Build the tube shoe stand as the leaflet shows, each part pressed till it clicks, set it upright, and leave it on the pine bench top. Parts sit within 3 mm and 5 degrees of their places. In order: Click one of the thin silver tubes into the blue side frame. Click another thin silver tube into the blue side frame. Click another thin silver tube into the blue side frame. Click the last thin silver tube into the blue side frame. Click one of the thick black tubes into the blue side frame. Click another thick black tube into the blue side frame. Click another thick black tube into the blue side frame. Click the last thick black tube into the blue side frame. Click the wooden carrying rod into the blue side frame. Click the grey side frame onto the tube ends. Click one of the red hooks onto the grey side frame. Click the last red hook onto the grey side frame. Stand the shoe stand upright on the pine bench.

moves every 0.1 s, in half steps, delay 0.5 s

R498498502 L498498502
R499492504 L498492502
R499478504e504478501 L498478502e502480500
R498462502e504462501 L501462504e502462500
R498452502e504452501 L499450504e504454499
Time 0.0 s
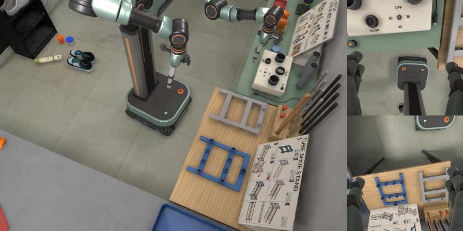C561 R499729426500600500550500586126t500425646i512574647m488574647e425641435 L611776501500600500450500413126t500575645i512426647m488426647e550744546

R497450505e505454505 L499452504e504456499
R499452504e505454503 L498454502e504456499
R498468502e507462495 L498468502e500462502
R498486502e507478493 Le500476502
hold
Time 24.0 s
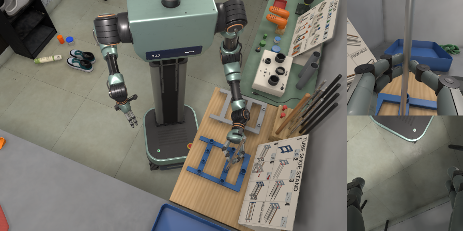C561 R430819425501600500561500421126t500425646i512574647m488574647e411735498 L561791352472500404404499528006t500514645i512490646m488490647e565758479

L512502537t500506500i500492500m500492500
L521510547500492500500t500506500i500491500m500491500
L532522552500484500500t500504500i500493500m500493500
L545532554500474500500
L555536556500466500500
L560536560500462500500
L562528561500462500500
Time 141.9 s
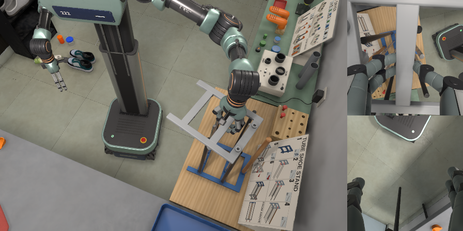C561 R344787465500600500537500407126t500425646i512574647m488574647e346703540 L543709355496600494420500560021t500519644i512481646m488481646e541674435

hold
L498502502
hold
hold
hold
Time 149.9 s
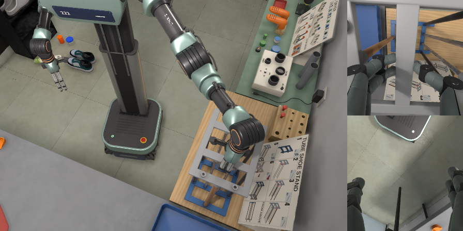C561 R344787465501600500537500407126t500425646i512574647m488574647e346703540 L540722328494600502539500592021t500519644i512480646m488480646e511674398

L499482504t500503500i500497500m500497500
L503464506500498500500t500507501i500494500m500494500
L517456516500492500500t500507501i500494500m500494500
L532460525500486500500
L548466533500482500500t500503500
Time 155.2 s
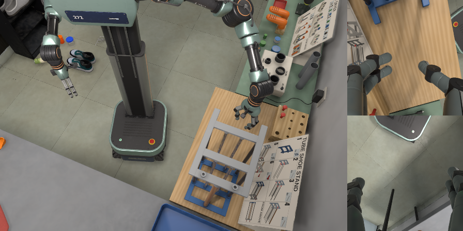C561 R366787450501600500546500411126t500425646i512574647m488574647e361703525 L586782398489599487426500567042t500530645i512471646m488471647e565682466

B510542532
B508531524
L492494501 B505518514
hold
hold
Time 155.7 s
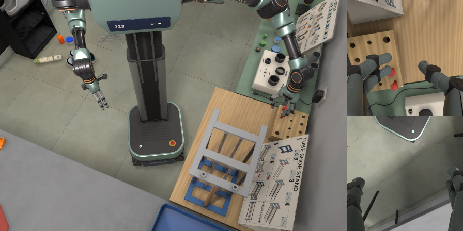C561 R401787434500600500559500419126t500425646i512574647m488574647e381703508 L626783415490598486417500556042t500530645i512471646m488471647e592682478

hold
hold
hold
hold
hold
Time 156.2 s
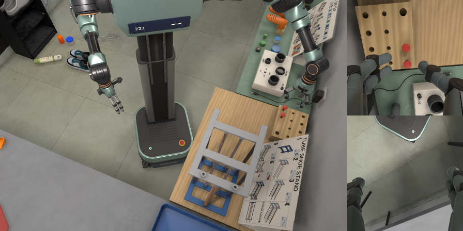C561 R416787429500600500564500423126t500425646i512574647m488574647e392703500 L642783424491598485414500550042t500530645i512471646m488471647e606681487

hold
hold
hold
L496512499502492500500
L495532495506482497500t500491498i500507499m500507498
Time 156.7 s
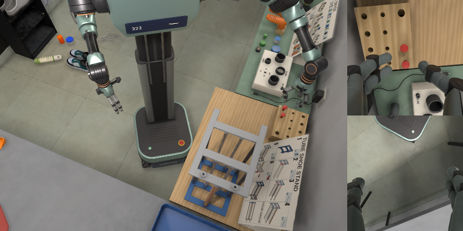C561 R415787429500600500564500423126t500425646i512574647m488574647e393703501 L641783424491598485414500550042t500530645i512471646m488471647e606682486

L492548489510476497500t500497500i500503500m500503500
L492556485513472494500t500490498i500508499m500508499
L489556483513470494500t500480493i500516495m500517495
L490550487511472494500t500502501i500499501m500499501
L493544493506482497500
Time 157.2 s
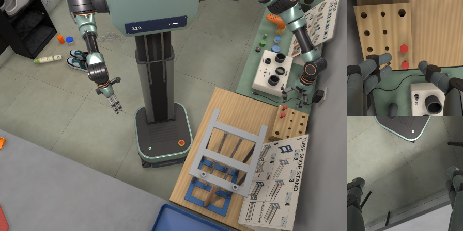C561 R414787429501600500564500423126t500425646i512574647m488574647e393703501 L640785424492599486412500547041t500530645i512471646m488471647e605684486

L496544499m500490503
L496542501500498498500
L496536503
L498518500
L498504500
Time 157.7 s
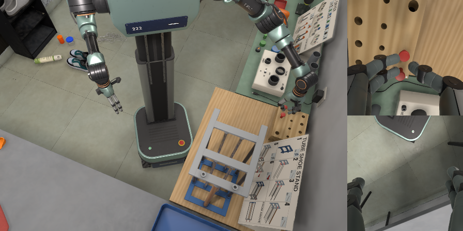C561 R415787429500600500564500423126t500425646i512574647m488574647e393703501 L639800420498600495403499522025t500521644i512479646m488479646e594703476

hold
hold
hold
hold
L500498500
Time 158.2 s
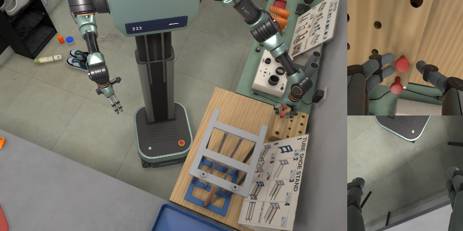C561 R415787429500600500564500423126t500425646i512574647m488574647e393703501 L638808420499600495402500522034t500526645i512475647m488475647e591708471

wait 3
L500500502t500495500i500506500m500505500
L500504502
Lm500505500
Lt500495500i500506500m500505500
Lt500495500i500506500m500505500
Li500506500m500505500
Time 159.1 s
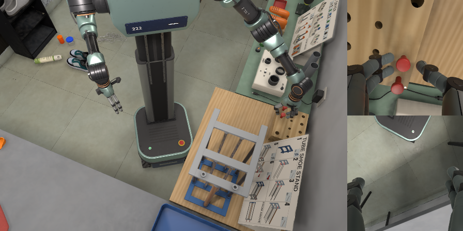C561 R415787429500600500564500423126t500425646i512574647m488574647e393703501 L638808420499600495402500522034t500526645i512475647m488475647e591708471

Lt500495500i500506500m500505500
Lt500501500i500501499m500505500
Lt500496498i500504498m500503498
L500494500t500488495i500510496m500509496
L500478500t500480491i500515494m500513494
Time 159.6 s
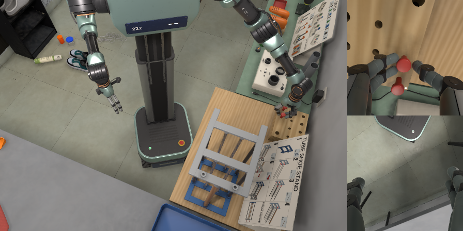C561 R415787429500600500564500423126t500425646i512574647m488574647e393703501 L639809421499600495402500522020t500519645i512483647m488482647e590708470

L498458500t500484494i500512496m500510497
L495444495t500486494m500510496
L490440487
L479430467500502500500i500512495m500511496
L468426448
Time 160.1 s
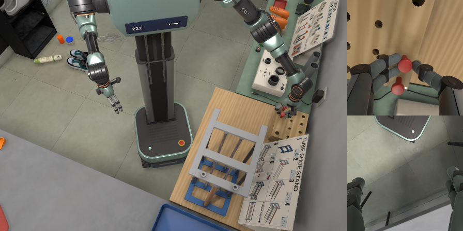C561 R415787429500600500564500423126t500425646i512574647m488574647e393703501 L639809421499600495402500522015t500518645i512486647m488485646e591708470

L462426435498502502500t500485494i500513495
L460426427496502503500t500484493m500512495
L460428427494502503500t500482492i500515493m500514494
L463430429494502501500i500516493
L462428427492502501500
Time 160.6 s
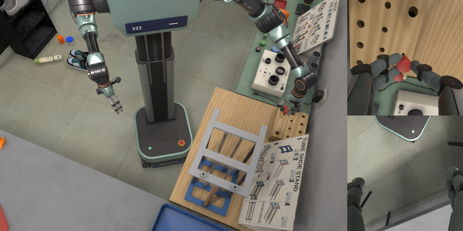C561 R415787429500600500564500423126t500425646i512574647m488574647e393703501 L637794417499600495403501522014t500516645i512486647m488485646e596701478

L463430429492502503500t500481492
L463428429490500503500
L463428429490500503500
L461428429490500503500
L461428431488500502500
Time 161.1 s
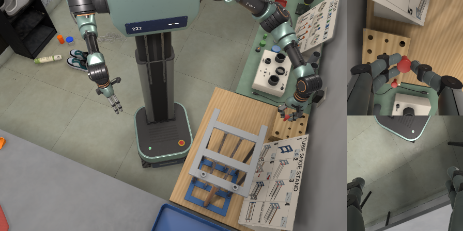C561 R415787429500600500564500423126t500425646i512574647m488574647e393703501 L627775398498600491403501524013t500516645i512486646m488485646e599698475

L459428431488500502500
L459430433488500504500
L457428432488498504500
L453428432488498504500
L449430433488498502500
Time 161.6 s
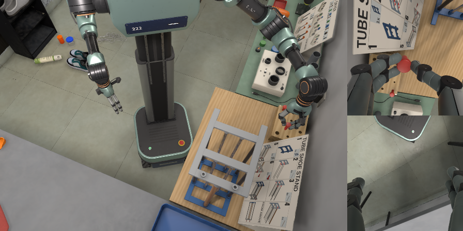C561 R415787429500600500564500423126t500425646i512574647m488574647e393703501 L617756378496598483403500524013t500516645i512486646m488485646e598700464

L450434435490498502500
L446436436492496501500
L442438436492496501500
L438442437492498501500
L433442435492498501500
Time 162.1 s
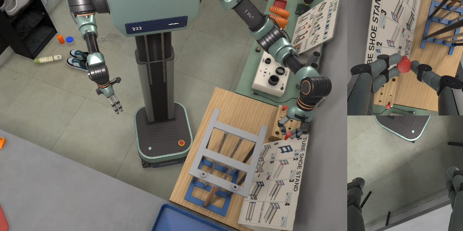C561 R415787429500600500564500423126t500425646i512574647m488574647e393703501 L606736359493596472403500524013t500516645i512486646m488485646e593703449

L430446438494496501500
L426448439496496501500
L422454441500496500500
L419458444500496500500
L413462445502496498500
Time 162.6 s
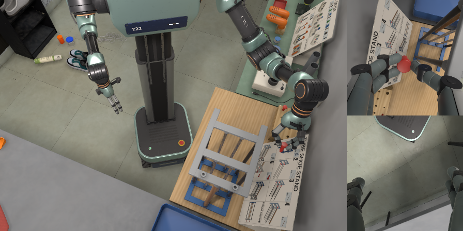C561 R415787429500600500564500423126t500425646i512574647m488574647e393703501 L591720340492593464402500521013t500516645i512486646m488485646e580704429

L413468449504496497500
L408472451506498499500
L406478456508498499500
L401484461512498498500
L398488467514500498500
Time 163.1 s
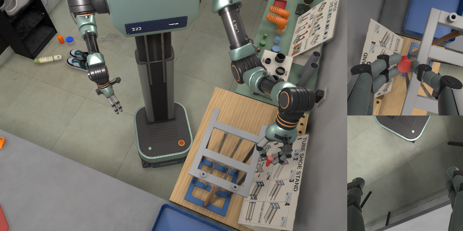C561 R415787429500600500564500423126t500425646i512574647m488574647e393703501 L571707323493592462402500518013t500516645i512486646m488485646e561699408

L396496480518502497500
L396504496524504496500
L414510521525506494500
L433514539523508494500
L461518536516508498500
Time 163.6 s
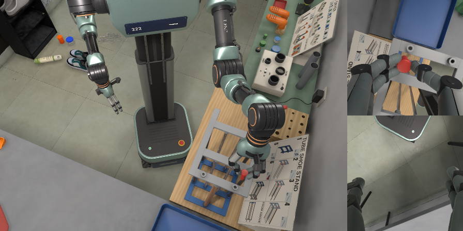C561 R414787429500600500564500423126t500425646i512574647m488574647e393703501 L546701310495595469401500515013t500516645i512486646m488485646e540687395

L480518527510506500500
L496510515
L501502506
hold
hold
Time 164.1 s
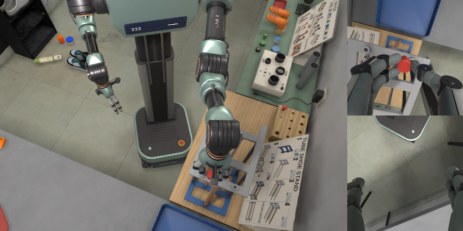C561 R414787429501600500564500423126t500425646i512574647m488574647e393703501 L521703311499599490402501519013t500516645i512486646m488485646e525675391

hold
hold
L503498506
L505498505
hold
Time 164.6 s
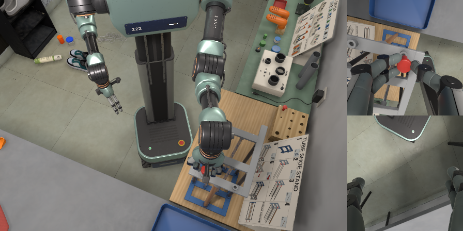C561 R414787429501600500564500423126t500425646i512574647m488574647e393703501 L518706314499600495402500522013t500516645i512486646m488485646e523677392

hold
hold
L502498502
L504500501
L502504502
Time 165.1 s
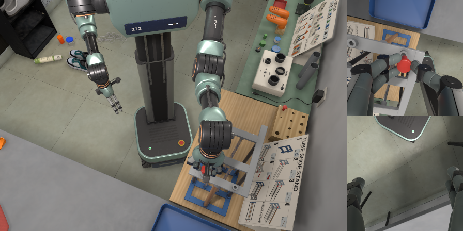C561 R414787429501600500564500423126t500425646i512574647m488574647e393703501 L519706315499600495402500522013t500516645i512486646m488485646e523677392

L503508504
L501508504
L500508502
L500510502
L501510504
L503512504t500480490m500515494
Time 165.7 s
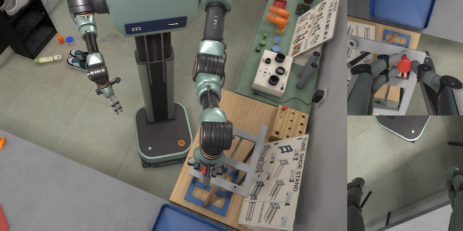C561 R414787429501600500564500423126t500425646i512574647m488574647e393703501 L519707314499600495402500522013t500516645i512486646m488485646e523677392

L502516502
L502518502502500500500
L503522504
L503524504
L500526502
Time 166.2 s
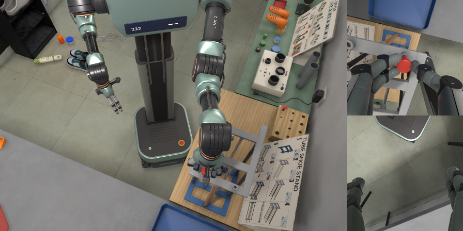C561 R414787429501600500564500423126t500425646i512574647m488574647e393703501 L519709315499600494402500522013t500516645i512486646m488485646e523679392

L502522502
L503518504
L503510504
L503500504
L503500504
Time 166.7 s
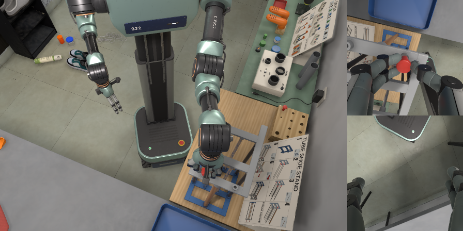C561 R414787429501600500564500423126t500425646i512574647m488574647e393703501 L519711315499600494402500522013t500515644i512486646m488485646e523679392

L503500504
hold
hold
Lt500486494i500513495m500512496
L501498504t500495499i500504499m500504499
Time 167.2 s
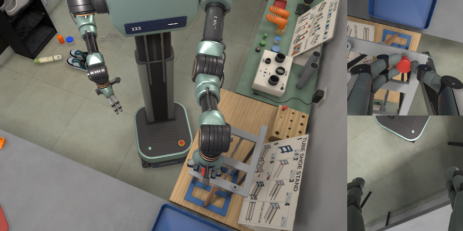C561 R414787428501600500564500423126t500425646i512574647m488574647e393703501 L519711314499600495402500522013t500516644i512486646m488485646e523679392

Lt500501500i500499500m500499500
L502496502t500502500i500498500m500498500
L504480501t500503500i500497500m500497500
L512464498500496500500t500503500i500496500m500496500
L536462486500488500500t500508500i500491500m500492500
L565472476500480500500t500506500
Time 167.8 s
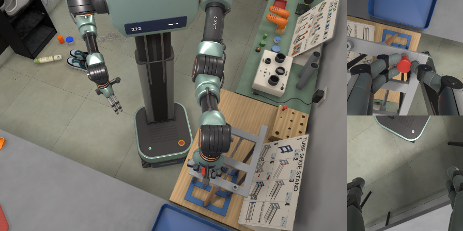C561 R414787429501600500564500423126t500425646i512574647m488574647e393703501 L519711315499600495402500522014t500516644i512486646m488485646e523679392

L589482474498476500500
L606490478498474500500t500502500
L612500491498476500500
L610510505498482500500m500499500
L604522518500486500500
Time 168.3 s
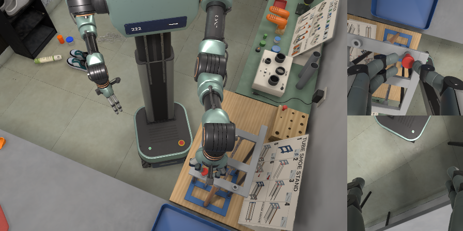C561 R414787429501600500564500423126t500425646i512574647m488574647e393703501 L522705313499600495402500518024t500521645i512481647m488480646e526674390

L602530529500490500500
L595536536498494498500
L594542544498496498500
L591544551500496500500
L587546553
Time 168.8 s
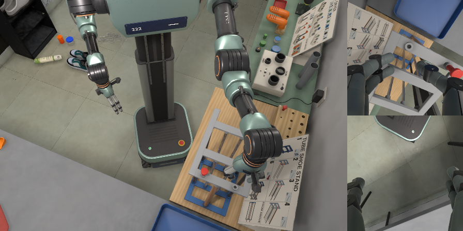C561 R415787429501600500564500423126t500425646i512574647m488574647e393703501 L549704308500600494400500497034t500526645i512475647m488475646e541667388

L581546556
L576548559
L573550564
L571552566
L569554568498500498500
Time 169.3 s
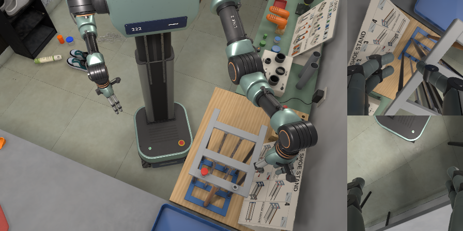C561 R414787429501600500564500423126t500425646i512574647m488574647e393703501 L576715318501600494400500490035t500526645i512475647m488475646e556681395

L564552571
L560552574
L558554576500498500500
L555554581
L551554581
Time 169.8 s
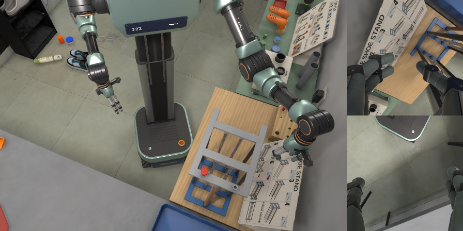C561 R415787429501600500564500423126t500425646i512574647m488574647e393703501 L597729334501600494400500490035t500526645i512475647m488475646e570694409

L549554584500498500500
L545554584498496500500
L542554587498496500500
L538552587500496500500
L536552592500494500500
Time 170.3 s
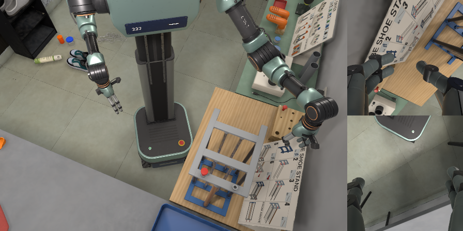C561 R415787429501600500564500423126t500425646i512574647m488574647e393703501 L614744354501600493401501489035t500526645i512475647m488475646e583703430

L532550592498494500500
L531550594500492500500
L528550593500492500500
L526552593500492500500
L524550591498492500500
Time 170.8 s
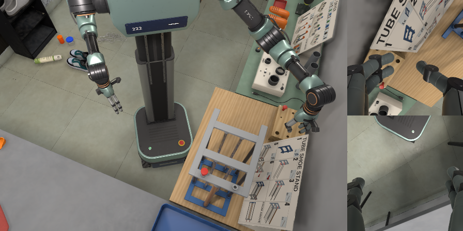C561 R415787429500600500564500423126t500425646i512574647m488574647e393703501 L626759377502600493401500486035t500526645i512475647m488474646e594703454

L524550591498492500500
L524552591500492500500
L526560589500492500500
L525564583500492500500
L519568568500494500500
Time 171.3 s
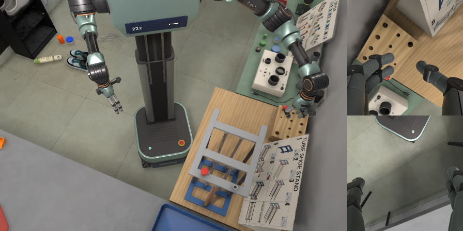C561 R415787429500600500564500423126t500425646i512574647m488574647e393703501 L635774402502600492402500480035t500526645i512475647m488474646e601694476

L515566546500496500500
L506558523
L499550508
L496540501
L496534499
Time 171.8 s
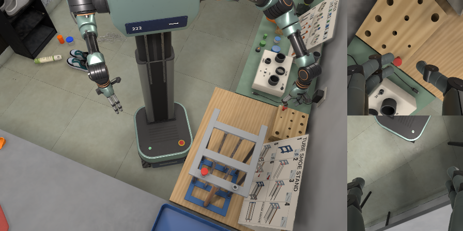C561 R415787429500600500564500423126t500425646i512574647m488574647e393703501 L642790426502600492404500472035t500526645i512475647m488474646e602690486

L498520500
L498506500
hold
hold
hold
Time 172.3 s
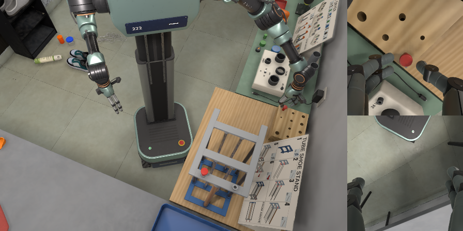C561 R415787429500600500564500423126t500425646i512574647m488574647e393703501 L644806433502600491405499470035t500526645i512475647m488474646e595702481

hold
L498496498
L495496497
hold
hold
hold
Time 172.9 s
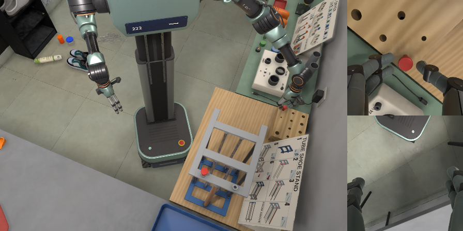C561 R415787429500600500564500423126t500425646i512574647m488574647e393703501 L644809433502600492405500470035t500526645i512475647m488474646e593704479

L498500500t500496500i500505500m500505500
L498502500
L498502498i500505500
Lt500496501i500505500m500505500
Li500505500m500505500
Lt500496500i500505500
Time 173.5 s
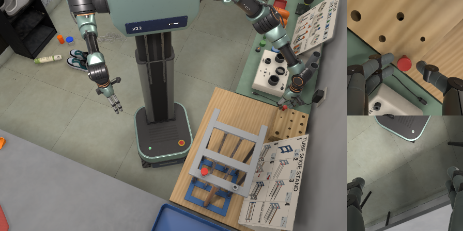C561 R415787429500600500564500423126t500425646i512574647m488574647e393703501 L644808432502600492404500470034t500526645i512475647m488475646e593704479

Lt500495500i500505500m500505500
Lt500495500i500505500m500505500
Lt500499500i500501500
L500494500t500496498i500504498m500503499
L500478500t500487495i500510496m500508497
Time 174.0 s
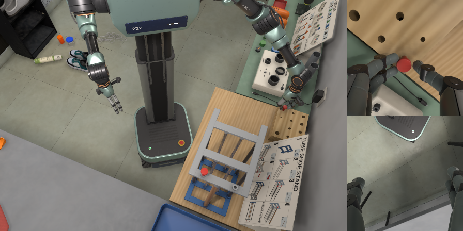C561 R415787429500600500564500423126t500425646i512574647m488574647e393703501 L644809432502600492405500470021t500520646i512483647m488482646e593704478

L498458498t500480491i500515494m500513494
L493446491t500484494i500511496m500510496
L485440478t500485494i500512496m500511496
L473438454i500513495m500512495
L461434433t500484493
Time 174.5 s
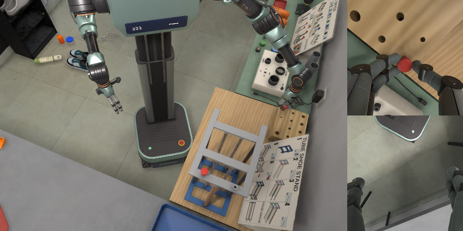C561 R415787429500600500564500423126t500425646i512574647m488574647e393703501 L644808432502600492405500470016t500518646i512485647m488485647e593704479

L456434422500500500500
L453436418t500483493i500514495m500513495
L453442418498500498500t500482492i500515494
L453442416496500499500m500514494
L453442416
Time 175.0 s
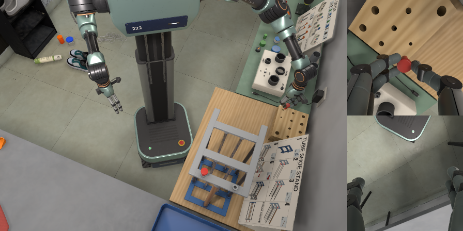C561 R415787429500600500564500423126t500425646i512574647m488574647e393703501 L640793425502600492404500470014t500516645i512486647m488486646e599695485

L451442416496500501500t500481492i500515494
L451444418496500499500
L453444418496500499500t500481491i500516493m500515494
L453442416496500499500t500480491
L453442418496500499500i500517493
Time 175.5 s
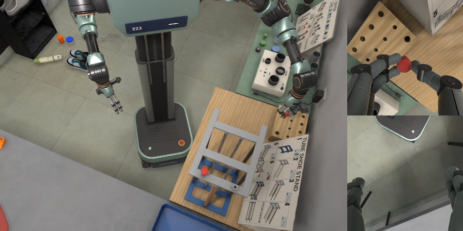C561 R415787429500600500564500423126t500425646i512574647m488574647e393703501 L628777402504599490405500470013t500516645i512486647m488486646e600695481

L453440416496500499500m500516493
L453440418496500499500
L454440422
L454438422496500499500
L454436422
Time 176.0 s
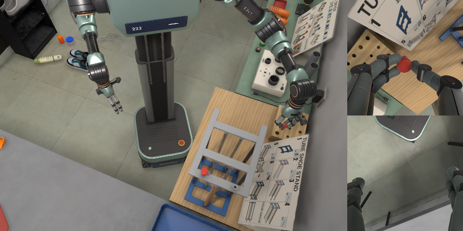C561 R415787429500600500564500423126t500425646i512574647m488574647e393703501 L615762380504599486405500470013t500516645i512486646m488486646e594704467

L454436424498500498500
L454434426498500498500
L452432424498500498500
L452434426498500498500
L451434429
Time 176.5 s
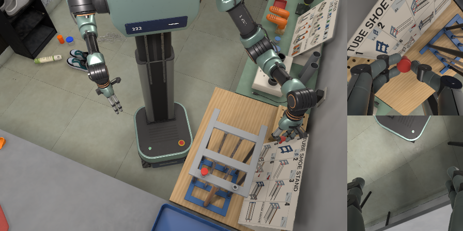C561 R415787429500600500564500423126t500425646i512574647m488574647e393703501 L603746357505598483405500470013t500516645i512486646m488486646e583710444

L447432429
L445434432
L441436434500500500500
L437436435
L432442440502500502500
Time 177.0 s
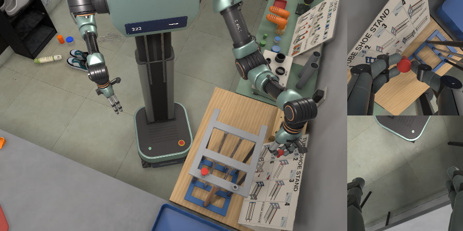C561 R415787429500600500564500423126t500425646i512574647m488574647e393703501 L591729336506598481405500470013t500516645i512486646m488486646e569705419

L424450443504500501500
L415460450506500501500
L406470456507500503500
L408484468507500503500
L414494479507500503500
